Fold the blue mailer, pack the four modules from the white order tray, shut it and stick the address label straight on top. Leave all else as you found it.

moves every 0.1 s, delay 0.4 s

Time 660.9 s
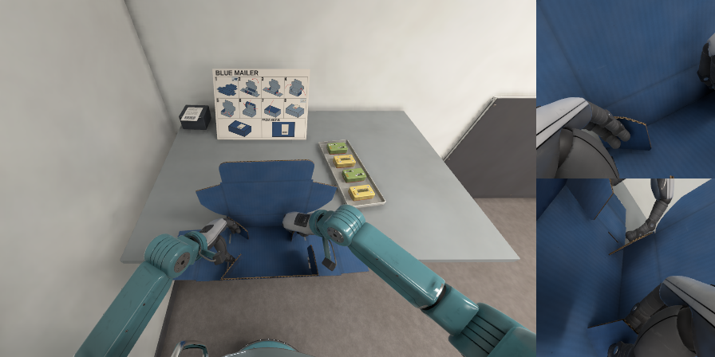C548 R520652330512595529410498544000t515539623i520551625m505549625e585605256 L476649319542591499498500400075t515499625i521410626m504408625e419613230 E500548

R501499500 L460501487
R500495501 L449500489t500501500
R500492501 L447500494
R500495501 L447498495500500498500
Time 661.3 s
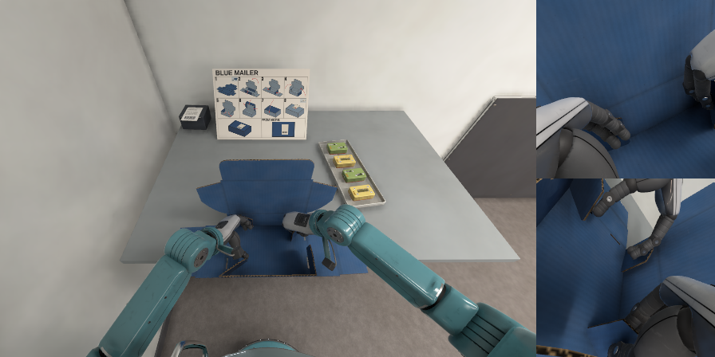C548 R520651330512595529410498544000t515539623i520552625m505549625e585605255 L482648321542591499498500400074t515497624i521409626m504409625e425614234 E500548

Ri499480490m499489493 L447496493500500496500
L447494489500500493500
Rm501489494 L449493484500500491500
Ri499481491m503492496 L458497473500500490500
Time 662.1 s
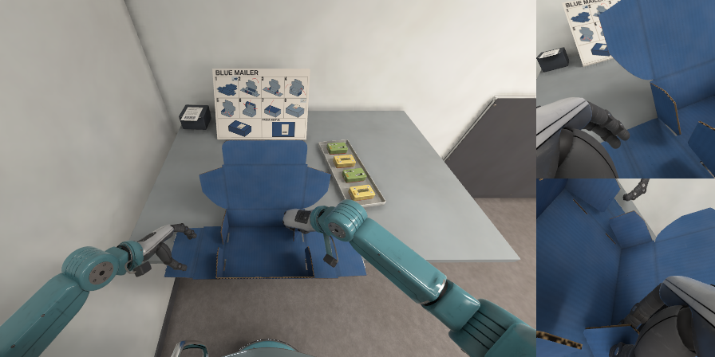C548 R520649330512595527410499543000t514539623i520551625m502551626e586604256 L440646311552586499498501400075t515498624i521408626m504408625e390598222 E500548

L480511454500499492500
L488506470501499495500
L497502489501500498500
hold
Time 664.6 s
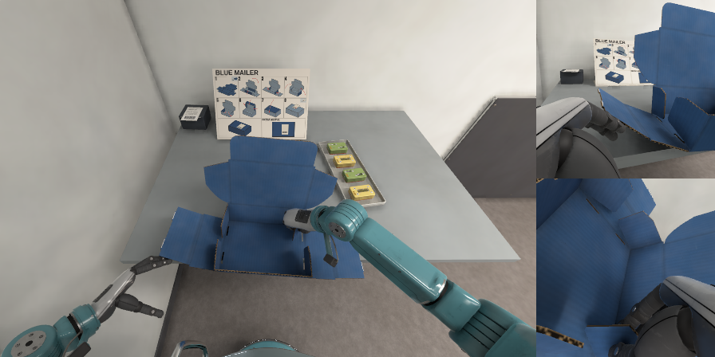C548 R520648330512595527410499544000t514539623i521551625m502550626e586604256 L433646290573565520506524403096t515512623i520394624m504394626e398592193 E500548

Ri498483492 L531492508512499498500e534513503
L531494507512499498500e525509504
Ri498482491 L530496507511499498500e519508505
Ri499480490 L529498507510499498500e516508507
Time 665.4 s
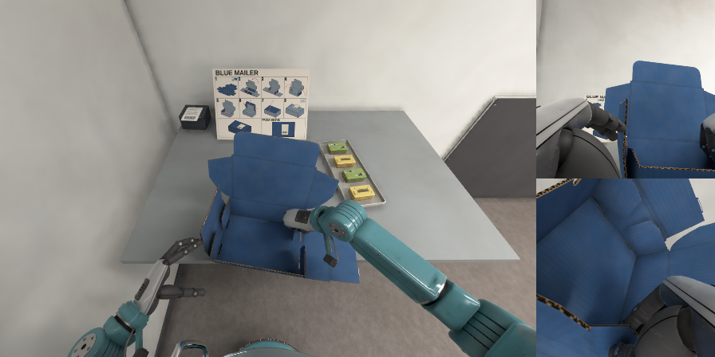C548 R520649330512595527410499544000t514539623i521551625m502550626e586604256 L459635298576547546513558419096t515512623i521394624m504394626e425603192 E500548

R500512497m498487492 Le497500502
R501515498i496486493m497487492 Li500501500
R502514499 L501500505499501501500i500501500
Ri495487494m500490494 L502500509498502502500e493503508
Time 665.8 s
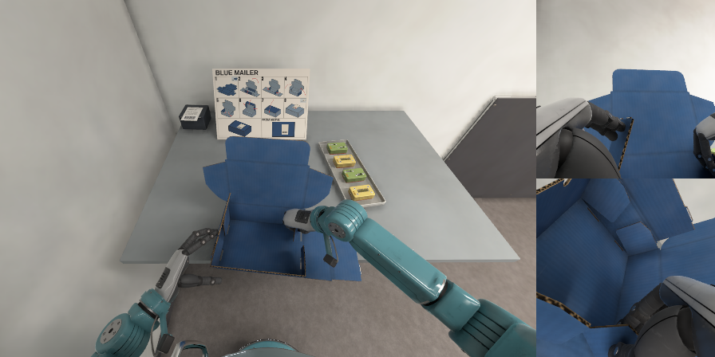C548 R520649330512595528410499543000t515538623i522550625m507550626e586604256 L465634304575547546510560421096t515512623i522393624m504394626e422605197 E500548

Ri494490496m501492496 L503500512498502503500i499501500
L503500513498501503500
Rt503528488i496485493 L502500509498501502500i500502500
Rt503527488i496483492 Li500503501
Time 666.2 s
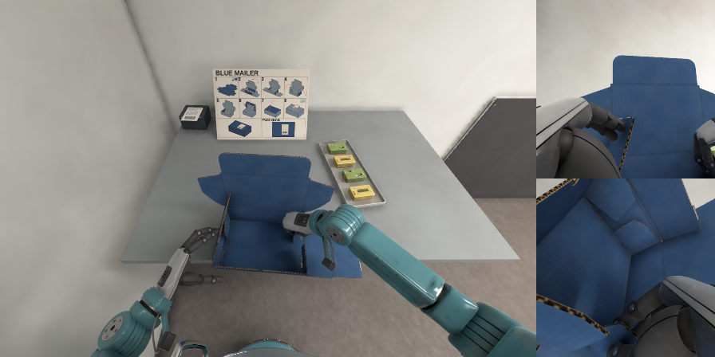C548 R520651330512595529410498543000t515537624i526549625m504548624e585605256 L466634305575548545510560421096t515512623i522394624m504394626e420606198 E500548

Ri498481490m501490494 Li500504501
Ri500479488 Li500506502
Ri498481490m502490495 Li500507502
L501501501i500508502
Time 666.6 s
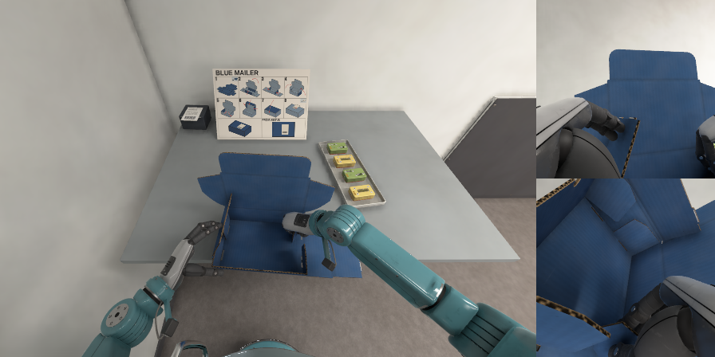C548 R520651330512595529410498543000t514539623i519551625m504550625e585605256 L466634309574552542506558419096t515512623i521395624m504394626e416606203 E500548

Ri497482491m503491496 Li500508502
L501502502501500501500t500495501i500510502m500505500
L500502503504501501500t500490502i500506501m500510500
L500502503507502501500t500492502i500507501m500504500
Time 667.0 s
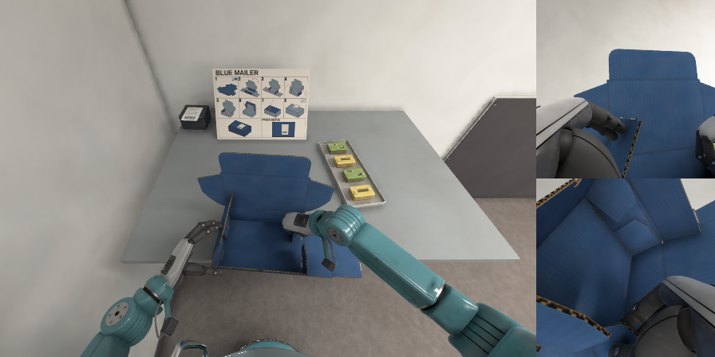C548 R520651330512595529410498543000t514538623i522551625m502549624e585605256 L466634309574552542506558419096t515512623i521397624m504394626e416606203 E500548

Rm501490494 L500502504508502501500t500482503i500514501m500505500
L500502505508501501500t500472503i500521501m500507501
L500502504507501501500t500479502i500517500m500506500
L500502504507501501500t500490500i500509500m500504500
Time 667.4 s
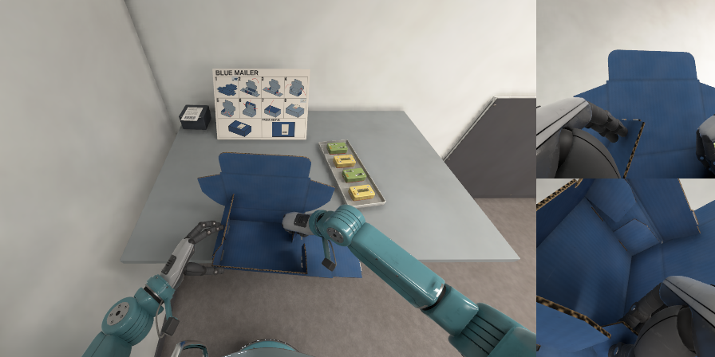C548 R520651330512595529410498543000t515539623i522551625m504550625e585605256 L466634309574550544505561421089t515506624i521402626m504401626e420608203 E500548

L500501505508502501500t500501498i500502499m500501499
L500500505507502501500t500506498i501499499m500499499
Lt499506498i501498499
Lt499502499i501501500m500502500
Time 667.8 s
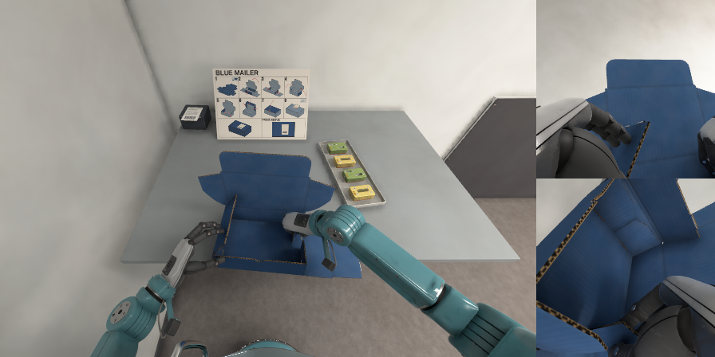C548 R520651330512595529410498543000t514539623i522551625m502549624e585605256 L466635310575546548503569428061t515488628i520417627m504407626e425609204 E500548

L501500502500500500500m500503500
Lt499504500i500491501m500499501
Lt499500499i500501500m500502500
L501501501t499503500i500499500m500497500
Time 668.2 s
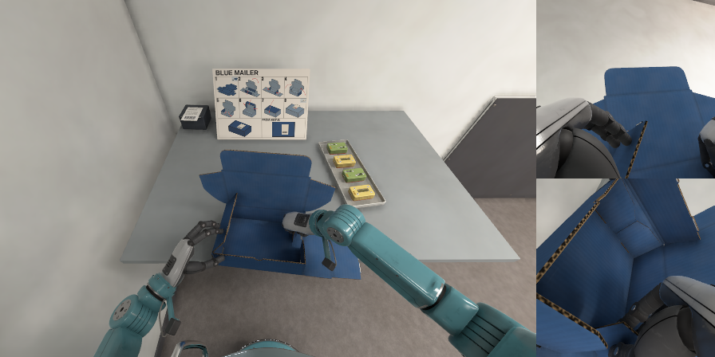C548 R520651330512595529410498543000t514538623i522551625m502549624e585605256 L466635312575543550501575434065t516492626i521417625m504407625e428611207 E500548

L501501501500501501500t500506500i501493500m500497500
L502502502500507503500t500506500i501496500e481499509
L504503504500513506500i501494499m500499500
L505504504501515511500t500503499i500495499m500499500
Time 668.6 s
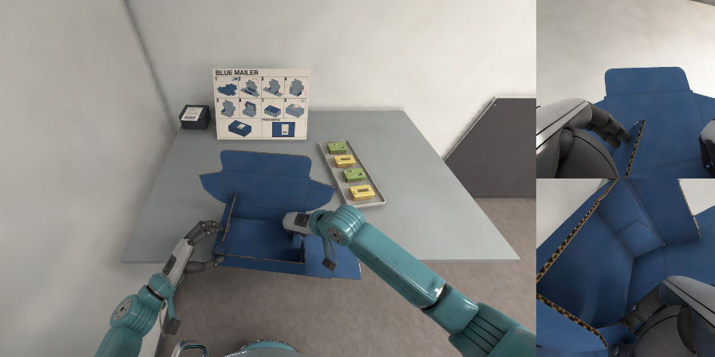C548 R520651330512595529410498543000t514538623i522551625m502549624e585605256 L466634312575542551502575434068t515494625i521413626m504409625e428611207 E500548

L506504503502513514500i500494500m500499500
L507504502502511517500i501496500
Rt504527488i497481490m503490495 L507504501501509518500e468492514
L506505501499508518500e466490515
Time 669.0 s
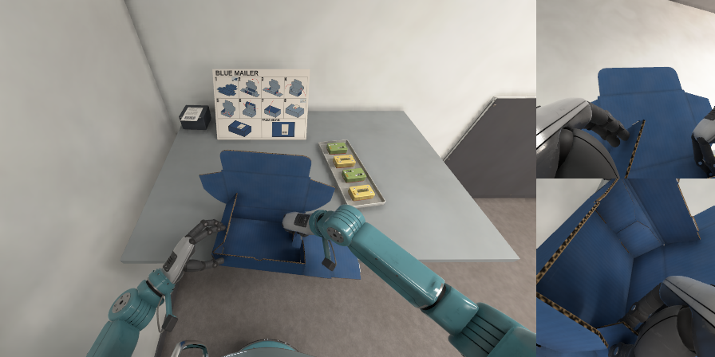C548 R520652330512595529410498543000t514538623i522551625m502549624e585605256 L467635312578545544493575435078t515500625i521408626m504405625e422611211 E500548

L506506501497507519500i501501500
L506506502495505519500
L506506503494502519500i500502500
L505506503492500518500e482490522
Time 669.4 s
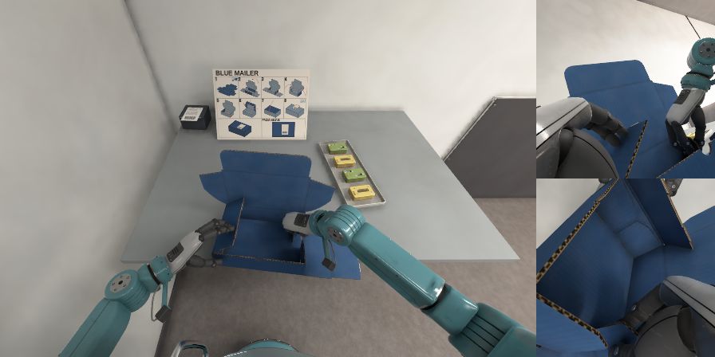C548 R520652330512595529410498543000t514539623i522551625m503549624e585605256 L469637312572561533466572440084t515502624i521402625m504404625e410609217 E500548

L505506503492499518500
L504507504491498518500
L504507505491497518500
L502507505490495518500
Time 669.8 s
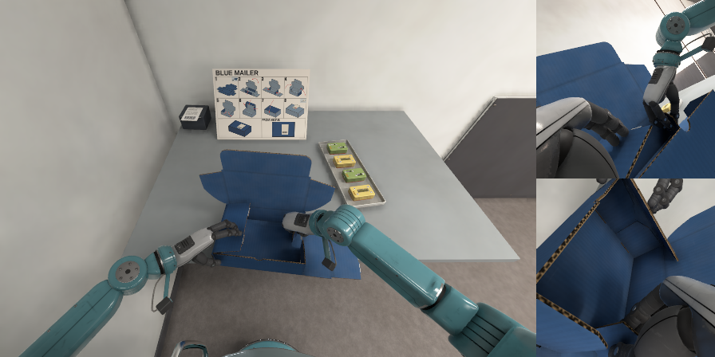C548 R520651330512595529410498543000t514539623i521551625m504550625e585605256 L471640312554580524444556439084t515502624i522403625m504404625e396603227 E500548

L502507505491494518500
L502507505491493518500
L502507505492493517500
L501505504495495511500
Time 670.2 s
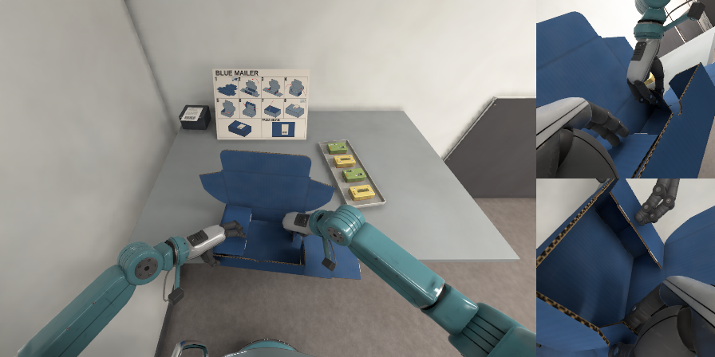C548 R520652330512595529410498543000t514539623i521551625m504550625e585605256 L472644313529595514433530432084t515502624i522404625m504404625e403607232 E500548

hold
L499502501499500501500
hold
L500501501
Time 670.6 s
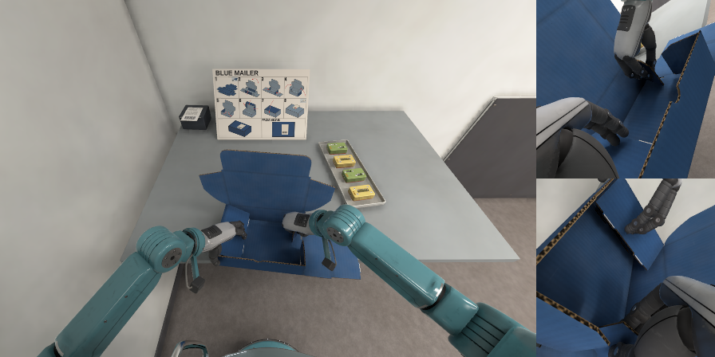C548 R520652330512595529410498543000t514539623i521551625m504550625e585605256 L472646314507600505435508424083t515502624i522404625m505404625e411610237 E500548

hold
L495503498499505501500
Rt505527488i498480490m501490495 L489505494498512503500m499501500
L487507495499516503500
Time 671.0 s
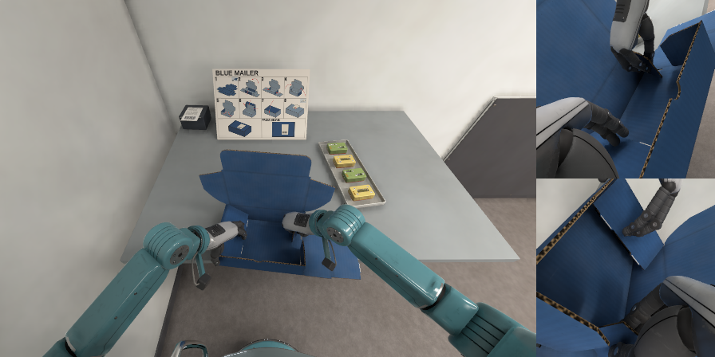C548 R520652330512595529410498543000t514539623i521551625m504550625e585605256 L471646314503600504436505423083t515502624i522404625m505404625e412611238 E500548

L490506499502517502500
L492505502504518501500m499504500
L493505503504518500500
L494504505505517501500m500504500
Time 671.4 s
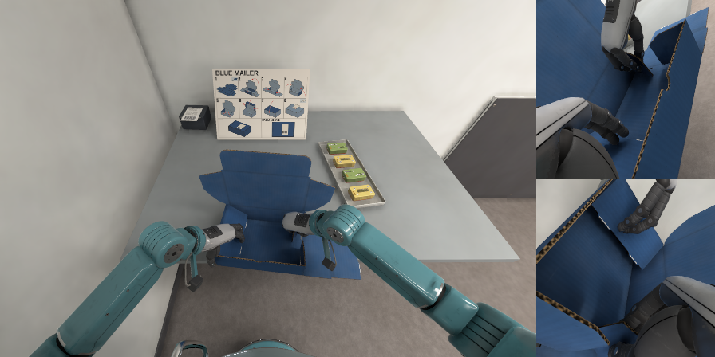C548 R520652330512595529410498543000t515539623i521551625m507550625e585605256 L469647313501600502428502431085t515502624i522404625m504402625e408609239 E500548

L495504507505517501500m500504500
L496504509506517501500
Rt505527487i497481490m497489494 L496504511506517502500
L497504512506517502500m500503501
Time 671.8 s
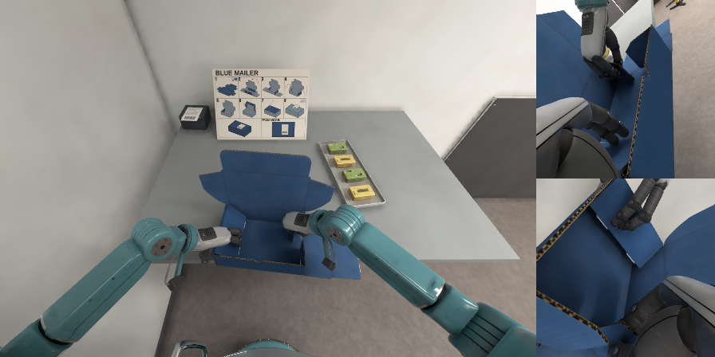C548 R520651330512595529410498543000t515538623i522550625m508549625e585605256 L466649313501600508413505451084t515502624i522404625m503403625e400605243 E500548

L497503514506516502500m500502501
Rm500490495 L498503515506516503500
L499503517506517504500
L501503518505517504500
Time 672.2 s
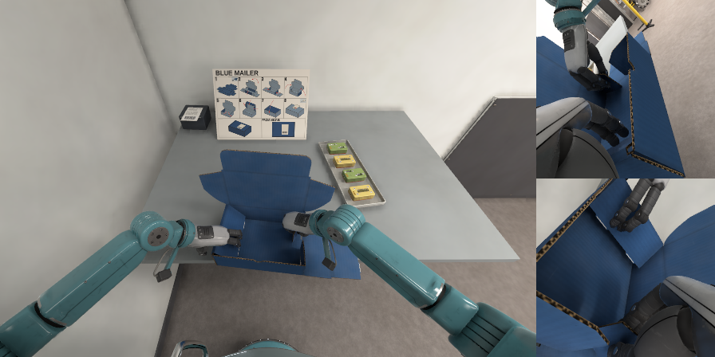C548 R520652330512595529410498543000t515538623i522551625m506550625e585605256 L464650317502599517403506475083t515502624i522404625m504405625e397601249 E500548

L500502518505516504500m500501500
Rt506527488m497489494 L500501513504511502500i499501500
L500501506
L500501502
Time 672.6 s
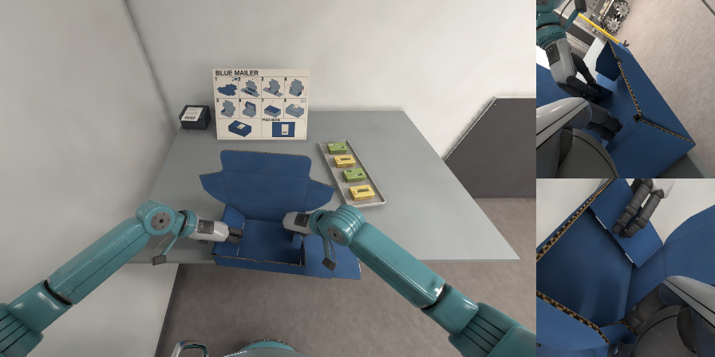C548 R520652330512595529410498543000t515538623i522551625m508550625e585605256 L464651324503597525400503500083t515502624i522403625m504405625e397599256 E500548

Li499503501
Lm500499500
L501501503498499503500t500497501i500503501m500501500
L502503509495499509500t500491501i500506501m500502500
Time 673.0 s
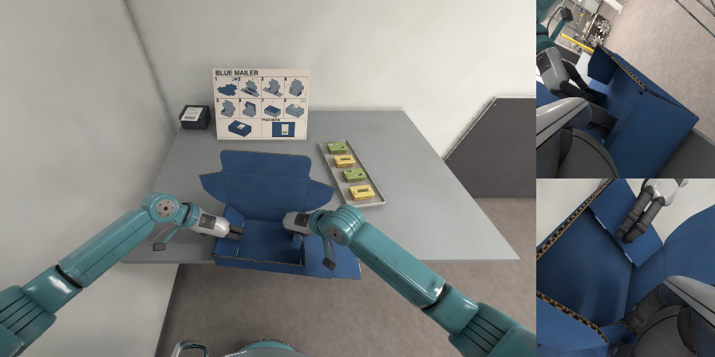C548 R520651330512595529410498543000t516538623i522550625m508549625e585605256 L464651328504596529401501513083t515502624i521403625m504405625e399597262 E500548

L503504512493499511500i500506501
Rt507528487m497488493 L502505509495500508500m500502500
L500507504t500497500i500505500m500502500
L499508501t500498500m500502500
Rm500491495 L499507500t500505499i500500499m500501500
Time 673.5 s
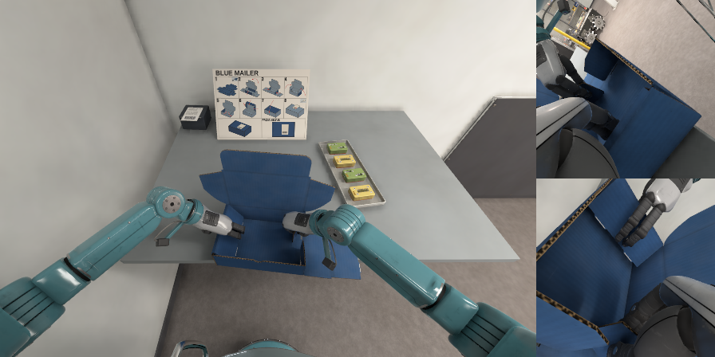C548 R520651330512595529410498543000t516538623i522550625m508549625e585605256 L464652330497597525401494513076t515497625i521405626m504406625e401597265 E500548

L499506500m500499500
L499507501m500499500
L499508501
Rm499490494 L500510500
